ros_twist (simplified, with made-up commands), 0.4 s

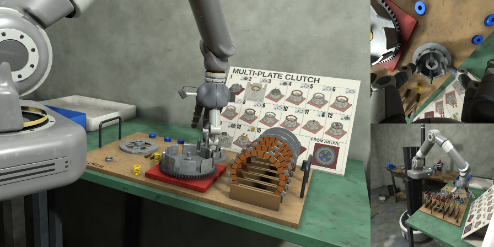R 640 110 62, -1 0 -100, 59 81 -1, 79, tips 0 -52 176, 30 125 157, 0 50 178, -30 125 157. Camera -69 -545 360, 66 71 -25, 74 -66 7

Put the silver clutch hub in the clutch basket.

twist: {linear: {x: 0.000, y: 0.000, z: 0.000}, angular: {x: 0.00, y: 0.00, z: 0.00}}
gripper: {position: 0.050}
thumb: {thumb_x: 0.000, thumb_y: 0.009, thumb_z: 0.000}
index: {index_x: 0.000, index_y: -0.002, index_z: 0.002}
middle: {middle_x: 0.000, middle_y: -0.016, middle_z: 0.000}
ring: {ring_x: 0.000, ring_y: -0.004, ring_z: 0.000}
